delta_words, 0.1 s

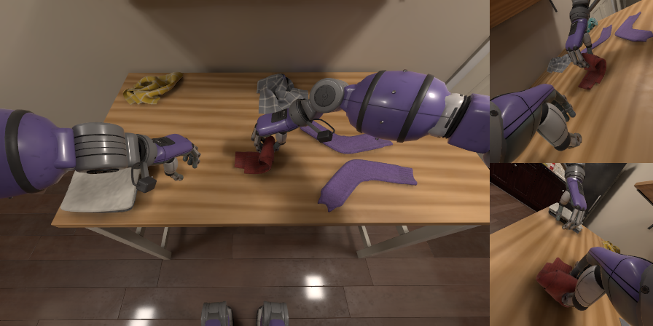R 60 464 348, -7 100 2, -99 -7 14, 14, tips 15 28 125, 21 59 126, 4 56 126, -13 51 122. L -151 445 266, 0 100 0, -57 1 -82, 32, tips 15 -23 124, 21 -70 125, 4 -70 125, -13 -70 121. Base. Head 0 57. Camera 1307, 0 84 54, 100 0 0

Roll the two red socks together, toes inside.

R left 3 up 4 near 1 tipnear 1 ccw 2 tipright 8 close 4t500503499i500498499m500500499r500500500 L right 0t500500500i500500500m500500500 B500500500
